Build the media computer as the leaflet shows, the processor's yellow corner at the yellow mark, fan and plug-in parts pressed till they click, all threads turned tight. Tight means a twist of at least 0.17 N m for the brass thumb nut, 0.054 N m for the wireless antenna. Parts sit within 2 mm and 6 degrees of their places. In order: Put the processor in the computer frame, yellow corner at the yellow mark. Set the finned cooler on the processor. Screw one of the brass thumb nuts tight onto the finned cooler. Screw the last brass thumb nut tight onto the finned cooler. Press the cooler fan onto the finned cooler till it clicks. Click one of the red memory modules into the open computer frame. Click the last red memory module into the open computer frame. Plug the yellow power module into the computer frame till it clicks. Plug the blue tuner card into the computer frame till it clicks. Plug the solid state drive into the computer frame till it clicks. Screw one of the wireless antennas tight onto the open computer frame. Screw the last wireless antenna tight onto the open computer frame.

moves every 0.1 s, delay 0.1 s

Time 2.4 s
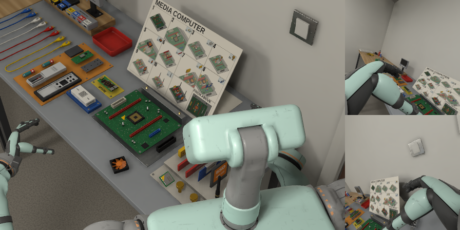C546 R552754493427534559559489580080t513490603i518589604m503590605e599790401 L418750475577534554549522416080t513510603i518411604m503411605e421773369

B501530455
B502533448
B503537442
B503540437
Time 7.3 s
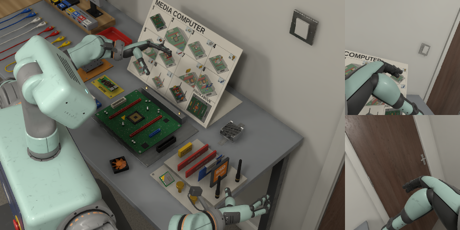C546 R548763437535534587594489467080t513490603i518589604m503590605e477799362 L492760560574534442434522428080t513510603i518411604m503411605e382770535

Li497500500m500529494
Li496500500m501546476
Li496500500m502541464
Lm503523468
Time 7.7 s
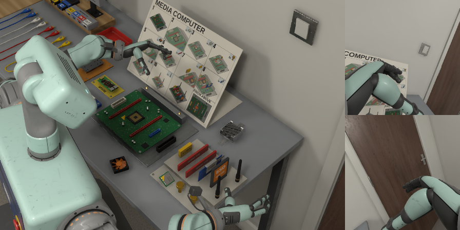C546 R548763437535534587594489467080t513490603i518589604m503590605e476799362 L492760560574534442434522428072t513510603i515411604m502441598e382770535

hold
Lm500502493
Lm500500495
L500498498
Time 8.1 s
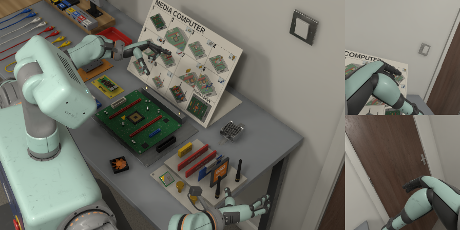C546 R548763437535534587594489467080t513490603i518589604m503590605e476799362 L492760560574534442434522428060t513511603i513412604m505464566e382770535

L504499493499502501500
L512500481496506502500e510502503
L521501465492512504500e518505505
L529502448490517506500e527505508
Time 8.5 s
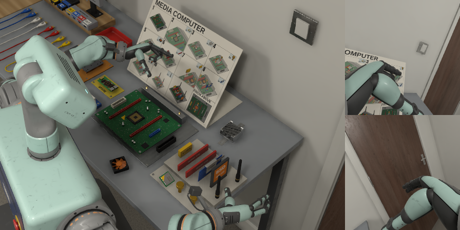C546 R548763437535534587594489467080t513490603i518589604m503590605e476799362 L494760556571533438430519431060t513511603i513412604m505463563e384770536

L533502433488522510500e535503510
L533502419488526515500e544500512
L528502407491529519500e551497513
L519504400495530524500e557492513
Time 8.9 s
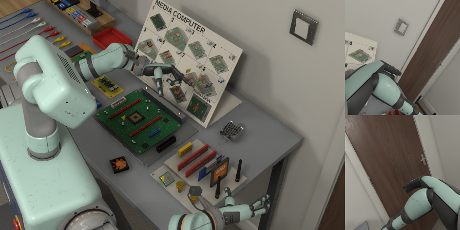C546 R548763437535534587594489467080t513490603i518589604m503590605e476799362 L507762527542529414411496455060t513511603i513412604m505463563e399771539

L507507399501530529500e562484512
L493512405510529532500e566477510
L481518418520525532500e566470506
L473524437529519530500e564462503
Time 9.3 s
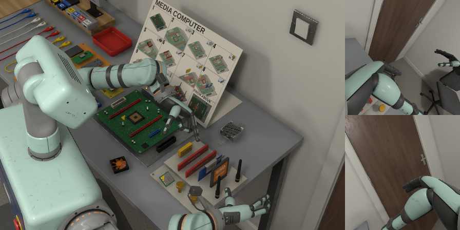C546 R548763437535535587594489467080t513490603i518589604m503590605e476799362 L508766484488537408410457495060t513511603i513412604m505463563e425766544

L469527459537514527500e561454499
L470527483543508521500e556450495
L476524504546504512500e549447492
L483518521547501505500e542446489
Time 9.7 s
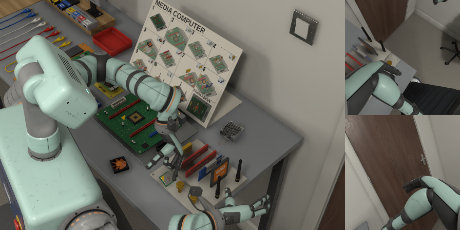C546 R548763437535534587594489467080t513490603i518589604m503590605e476799362 L496778466453561436429431486060t513511603i513412604m505463563e451747543

L490509533546499498500e535447486
L497500539542498493500e527451484
L502493539537498490500e521456483
L504488535532499489500e516460485
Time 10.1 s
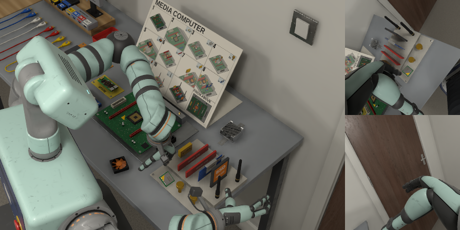C546 R548763437535534587594489467080t513490603i518589604m503590605e476799362 L490786478451586487432453444060t513511603i513412604m505463563e465725538

L505487529525500490500e511467487
L505487522518500492500e507476490
L503490514512500494500
L501495506
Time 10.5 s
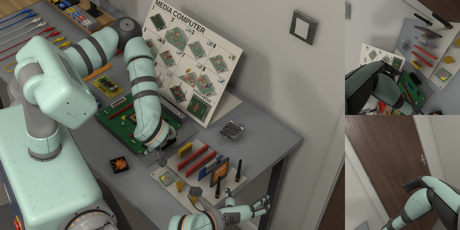C546 R548763437535534587594489467080t513490603i518589604m503590605e476799362 L493781495466590527429494430060t513511603i513412604m505463563e470711532

hold
hold
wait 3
L498498500
hold
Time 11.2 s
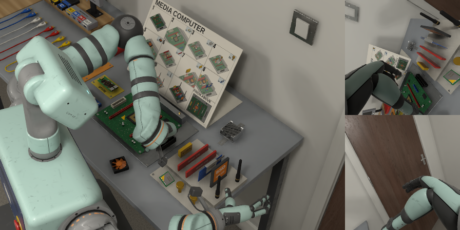C546 R548763437535534587594489467080t513490603i518589604m503590605e476799362 L494780496468590531428499430060t513511603i513412604m505463563e471709531

L498498500
hold
hold
L500500499t500497501i500502501
L501502499501501500500t500489503i500511503m500500499e503500496
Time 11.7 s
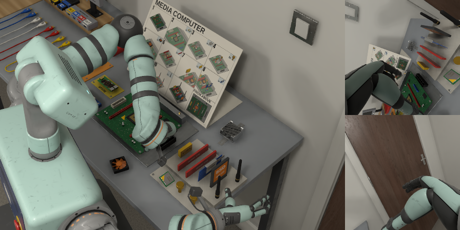C546 R548763437535534587594489467080t513490603i518589604m503590605e476799362 L494780497468590531428499430060t513510603i513413604m505463563e471709531

L502503499t500499501i500502501m500501500e503498497
L502503498t500496500i500503499e503499497
L501504498t500492501i500506501m500500499e503500497
L501504499500501499500t501474503i501524502m500500498e502500498
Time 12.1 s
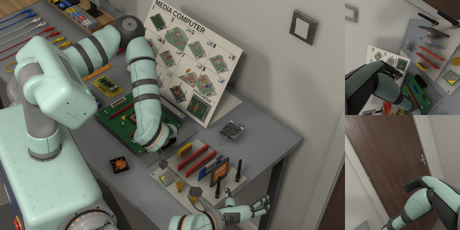C546 R548763437535534587594489467080t513490603i518589604m503590605e476799362 L495782496468589532428499431051t513505604i513419606m505464563e472708530

L501504499t500500499i500500497m500499500e502503498
L501506499t500506496i500495494m500500501e502506500
L502507499500501500500t499510495i499491493
L502508499t499501493i499499493
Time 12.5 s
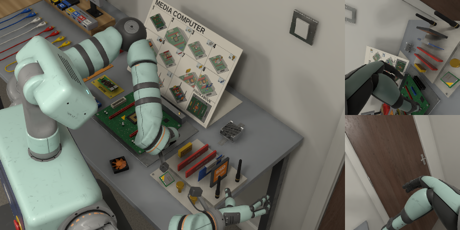C546 R548763437535535587594489467080t513490603i518589604m503590605e476799362 L496785496469589532427499432042t513498605i513425603m505463562e473709529

L501509499t500498494i500503494
L501511499t500496493i500503494
L501514499500501500500t500495493i500503494
L501518499t500495493i500504495
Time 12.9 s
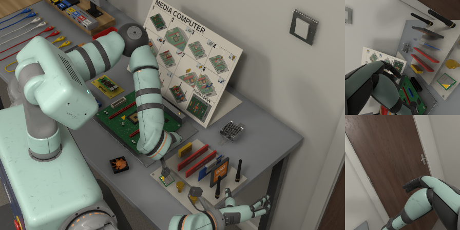C546 R548763437535534587594489467080t513490603i518589604m503590605e476799362 L497789495469589533427499432039t513497598i513427596m505464562e474713528

L502524499t500495495i500504497e501527499
L501531499t500494499i501505498e499534500
L500537499500501499500t501485498i502515496m500500498
L500540500t500497499i500504499m500500499
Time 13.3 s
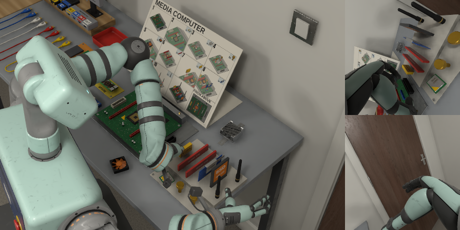C546 R548763437535534587594489467080t513490603i518589604m503590605e476799362 L498802495469589533426499433027t513489592i513434591m505464562e475724527

L499535500t500503499i499496501m500500501
L498527499m500500501
L499515500
hold
